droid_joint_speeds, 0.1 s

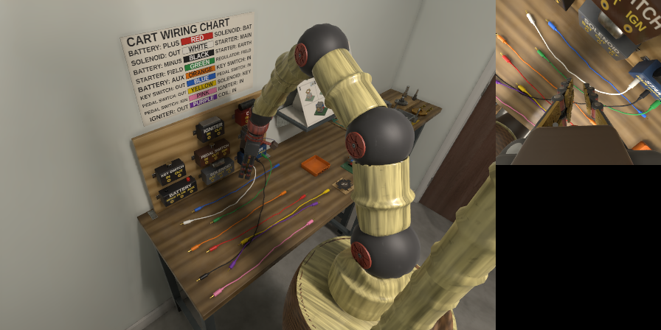R joints 28 27 29 87 19 34 -77, 599 -239 1041, 14 13 -98, 55 -83 -4, 20. Torso joints 401. Camera 45 434 1833, 47 -59 -65, -78 -63 1

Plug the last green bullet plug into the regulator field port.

[-0.30, -0.15, 0.13, 0.16, 0.09, 0.06, -0.79, 0.84, 0.000]
